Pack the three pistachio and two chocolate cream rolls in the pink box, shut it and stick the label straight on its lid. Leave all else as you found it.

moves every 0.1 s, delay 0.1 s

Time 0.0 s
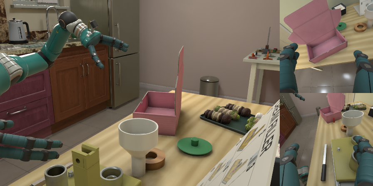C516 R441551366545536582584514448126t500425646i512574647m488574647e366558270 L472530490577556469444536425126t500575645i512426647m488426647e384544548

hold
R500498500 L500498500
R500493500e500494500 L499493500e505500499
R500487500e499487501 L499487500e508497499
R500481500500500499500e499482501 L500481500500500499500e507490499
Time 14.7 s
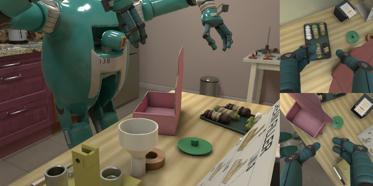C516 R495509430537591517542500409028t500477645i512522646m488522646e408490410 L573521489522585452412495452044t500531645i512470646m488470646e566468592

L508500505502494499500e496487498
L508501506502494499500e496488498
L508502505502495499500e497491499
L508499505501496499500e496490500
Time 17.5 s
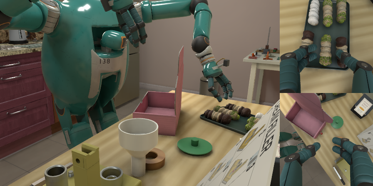C516 R495508430537591517542500409028t500477645i512522646m488522646e408490410 L581571490535584459424500435044t500531645i512470646m488470646e571481577

L507521494500498500500
L506523494
L504518495e500510490
L502515498
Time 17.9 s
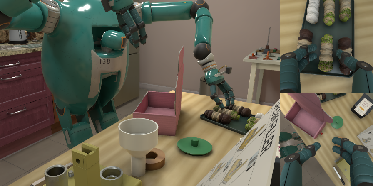C516 R496508430537591517542500409028t500477645i512522646m488522646e408490410 L584579488536584460426500433044t500531645i512470646m488470646e571486573

L501513500500499499500
L499514500
L500513500
L501507500
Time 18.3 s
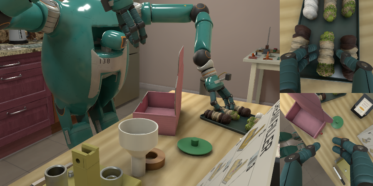C516 R495508430537591517542500409028t500477645i512522646m488522646e408490410 L584585488537584460426500433044t500531645i512470646m488470646e571490571

hold
L499500500
Lt500496500i500504500m500504500
Lt500495500
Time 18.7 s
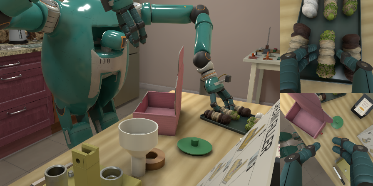C516 R495508430537591517542500409028t500477645i512522646m488522646e408490410 L584587488537584460426500433044t500531645i512470646m488470646e571492570

Lt500495500i500504500m500504500
Lt500495500i500504500m500504500
Lt500501500i500504500m500499500
Li500504500
Lt500498500i500499500m500501500
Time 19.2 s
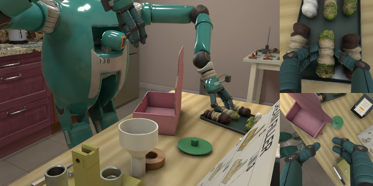C516 R495508430537591517542500409028t500477645i512522646m488522646e408490410 L584587488537584460426500433036t500528646i512476646m488473647e571492570

Lt500493499i500501500m500504500
hold
Li500502499m500504499
Lt500496499i500503499
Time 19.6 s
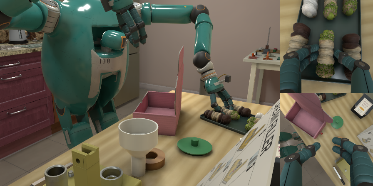C516 R495508430537591517542500409028t500477645i512522646m488522646e408490410 L584587488537584460426500433034t500525646i512475647m488473647e571492570

hold
hold
L500486500
L500471499t500496499i500503500
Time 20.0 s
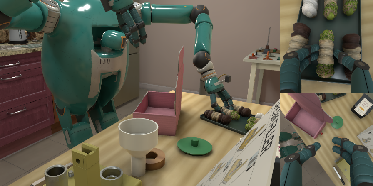C516 R496508430537591517542500409028t500477645i512522646m488522646e408490410 L584585488537584460426500433033t500525646i512476646m488474646e571490571

L500464499m500504500e499474507
L498465500499500501500e498474507
L496464499499499501500
L493464498499498501500t500495499i500503499m500504499
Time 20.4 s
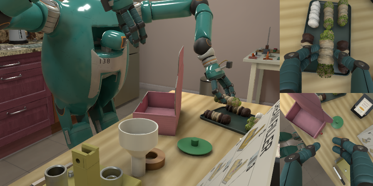C516 R495508430537591517542500409028t500477645i512522646m488522646e408490410 L584571488537584459426499432032t500525646i512477647m488474647e570482574

L489463497499498501500
L487460497498497501500
L483455496497496501500
L480451495497496502500e493474504
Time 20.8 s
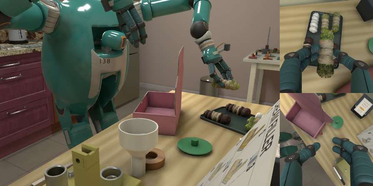C516 R495508430537591517542500409028t500477645i512522646m488522646e408490410 L579553486537583459429497430031t500525646i512477646m488475647e569473577

L478450494497496502500e492473501
L477451494497495502500e492476500
L473453494497494503500e492478498
L470453493496494502500e491477495
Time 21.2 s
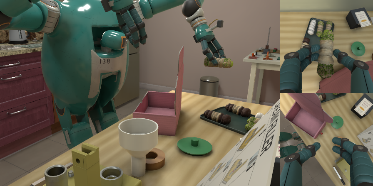C516 R495508430537591517542500409028t500477645i512522646m488522646e408489410 L567529484538582457436490424031t500524646i512477646m488475647e565460578

L464459493496495502500e491479491
L460464493497495503500e490480486
L455469492497494503500e488478480
L451479492497495502500e488481474
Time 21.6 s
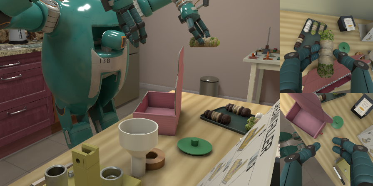C516 R495508430537591517542500409028t500477645i512522646m488522646e408489410 L552513481539581456442485420031t500524646i512477646m488475647e562453575

L448488493497495502500e487483470
L446495493497495502500e482482464
L446504492497494503500
L449516491497493504500
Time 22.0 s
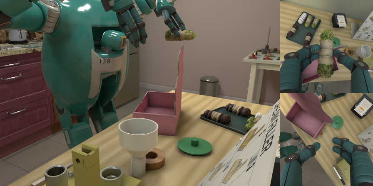C516 R495508430537591517542500409028t500477645i512522646m488522646e408490410 L529509478540580455449479417031t500524646i512477646m488475647e555444561

L457528490496492504500
L467538489496491504500
L478548490496491504500e488522456
L488553491496491504500e491528462
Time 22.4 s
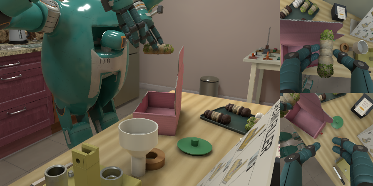C516 R495508430537591517542500409028t500477645i512522646m488522646e408490410 L512523474542580457461472412031t500524646i512477646m488475646e547446539

L494554491496491504500e494534467
L497553491496492504500e496537472
L499554493497494503500
L502552494498495502500
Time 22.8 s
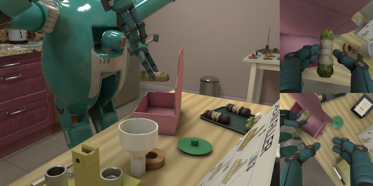C516 R495508430537591517542500409028t500477645i512522646m488522646e408490410 L509550470543580458475465410031t500524646i512477646m488475646e543465521

L505543496
L506531498
L504517499
hold
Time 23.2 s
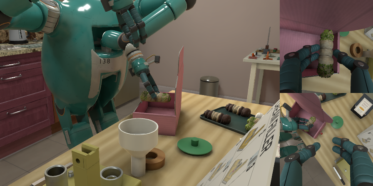C516 R495508430537591517542500409028t500477645i512522646m488522646e408490410 L511564468543580458478464409031t500524646i512477646m488475646e544476518

hold
hold
L502511498500499500500e498506497
L504523495e497515495
L505529493e498521495
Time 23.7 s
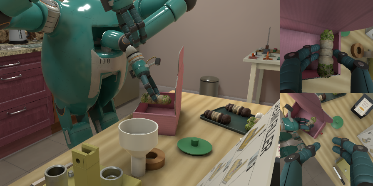C516 R495508430537591517542500409028t500477645i512522646m488522646e408490410 L511566468543580458478464409031t500524646i512477646m488475646e543478518

L505528493e499521496
L503523496e499518496
L501517498e499513498
L500513499e498510498
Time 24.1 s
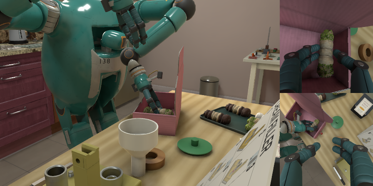C516 R496509430537591517542500409028t500477645i512522646m488522646e408490410 L513578465543580458479464409030t500524646i512477646m488475646e543487516

L500512500e498509499
L500513500i500504499m500504499e499510499
L501512500t500497499i500503499m500503499e499509499
L500508501t500499500i500501500m500501500
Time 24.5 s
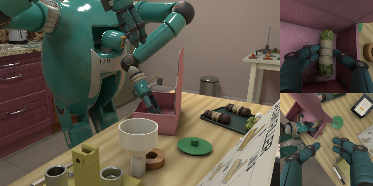C516 R495508430537591517542500409028t500477645i512522646m488522646e408489410 L513584465543580458479464409030t500524646i512477646m488475646e542491515

Lt500501500i500499500m500498501
Lt500501500i500497500m500495501
L500502500t500503499i500495500m500493501
Lt500503499i500495500m500492501
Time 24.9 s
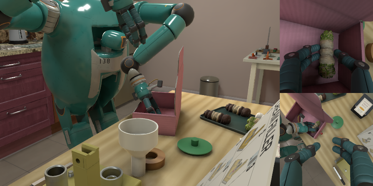C516 R495508430537591517542500409028t500477645i512522646m488522646e408490410 L513586465543580458479464409032t500526646i512477646m488478645e542492515

Lm500491502
Lm500490502
Lm500489503
Lm500488503
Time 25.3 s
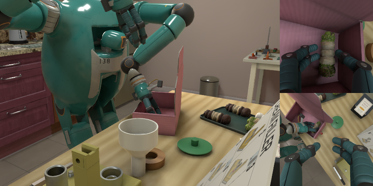C516 R495508430537591517542500409028t500477645i512522646m488522646e408490410 L513586465543580458479464409038t500529645i512472646m488477644e542492515

Lm500487503
Lm500486503
Lm500485503
L500500501m500484503
L500488504m500483503
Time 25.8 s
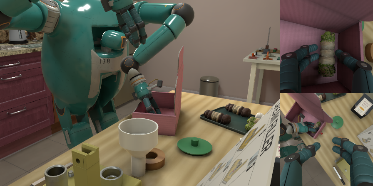C516 R495508430537591517542500409028t500477645i512522646m488522646e408490410 L513585465543580458479464409039t500529645i512472646m488475645e542492515

L499473507500499500500m500483503
L498458508t500501500m500497500e505467507
L497450508500500500500i500499500m500508499e505459510
L499448508501501500500m500511498e505458513
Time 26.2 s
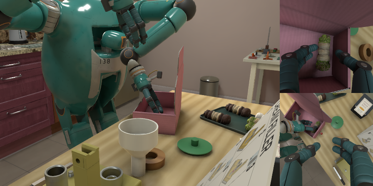C516 R496508430537591517542500409028t500477645i512522646m488522646e408490410 L513575467543580458480464409047t500529645i512472646m488459648e543484517

L501449508501502499500m500500499e505459516
L504449506502502499500t500501500i500498500m500504499e505460519
L507448505502503498500m500503500e504460523
L508449505502504498500m500504500e504462526
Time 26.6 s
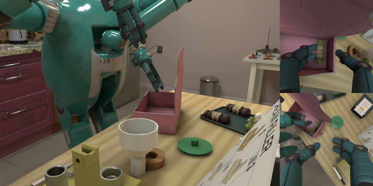C516 R496508430537591517542500409028t500477645i512522646m488522646e408490410 L513551470543580458477465409045t500530645i512471646m488466647e546466524

L510449504503504497500e503464528
L512451503503504497500e502469529
L514450501503505497500
L521454500504506497500
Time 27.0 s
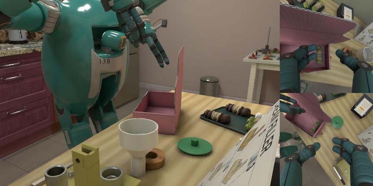C516 R495508430537591517542500409028t500477645i512522646m488522646e408490410 L518529472544580459470470410044t500531645i512470646m488470647e547450536

L529460500504506496500
L540473498504506496500
L547488495504507496500
L549506494504506497500e515511520
